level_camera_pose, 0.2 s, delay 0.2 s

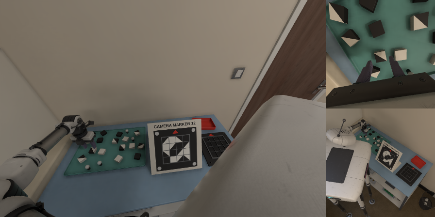R -471 616 413, -1 100 1, 100 1 1, 47. Base. Head -40 37. Camera 678, 0 60 80, 100 0 0
R382654353499600501600501501047 B500500500 E500500

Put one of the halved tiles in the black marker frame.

R382658353500600501600500500047
